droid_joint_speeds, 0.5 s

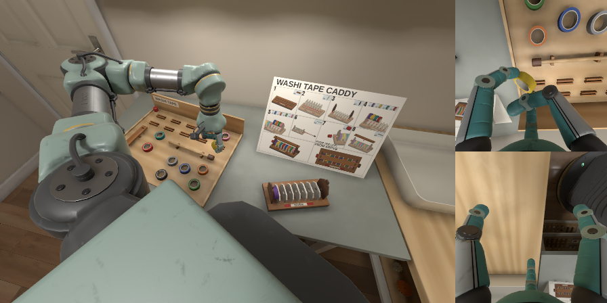R joints 83 94 -84 124 -125 108 86, 304 -469 151, 0 0 -100, 0 100 0, 142, tips 0 -82 147, 71 41 147, -71 41 147. L joints 80 76 -87 125 -127 104 150, 357 367 112, -2 -2 -100, -68 73 0, 43, tips 0 -28 102, 28 -15 148, -26 -14 147. Torso joints 365. Base. Head 42 52. Camera 80 50 594, 46 41 -78, 66 -75 0

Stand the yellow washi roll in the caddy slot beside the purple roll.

[0.01, 0.01, -0.01, 0.01, 0.00, 0.00, 0.00, 0.00, 0.000, 0.000, 0.000, 0.000, 0.000, 0.000, 0.000, 0.000, 0.000, 0.23, -0.93, -0.19, -0.35, -0.02, 0.62, 0.30, 0.80, 0.000, 0.000, 0.000, 0.000, 0.000, 0.000, 0.000, 0.000, 0.000, 0.000, 0.000, 0.000, 0.000, 0.00, 0.00]
